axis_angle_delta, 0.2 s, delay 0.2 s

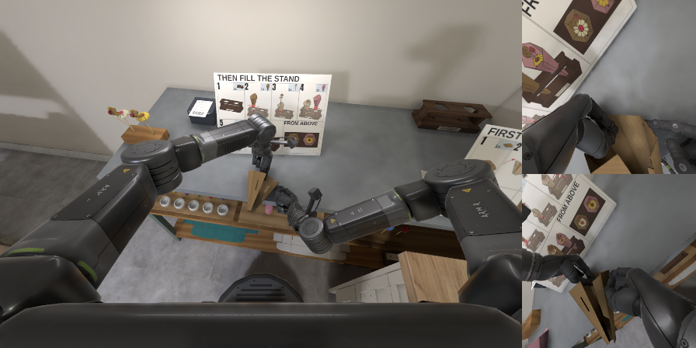R 394 -29 36, 47 85 -24, 65 -51 -56, 0, tips 32 78 95, 29 112 121, 5 40 64, -10 37 59, -22 38 54. L 490 -9 10, -52 16 -84, -81 23 54, 0, tips 14 -36 121, 22 -42 122, 5 -42 120, -10 -41 59, -21 -41 54. Base. Head 0 54. Camera 63 -2 620, 59 0 -81, 0 -100 0

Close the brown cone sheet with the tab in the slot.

right position: 0.6 1.6 1.3; rotation: -0.71 0.53 0.47 4.5; thumb: -0.1 -0.1 -0.1; index: 0.0 -0.3 0.1; middle: 0.0 0.0 0.0; ring: 0.0 0.0 0.0; little: 0.0 0.0 0.0
left position: -0.2 0.0 -0.6; rotation: -0.08 0.99 -0.14 0.4; thumb: 0.1 -1.2 -0.6; index: 0.1 -0.2 -0.1; middle: -0.1 -0.2 0.1; ring: 0.0 -0.1 -0.3; little: 0.0 0.0 -0.3
base: 0.0 0.0 0.0
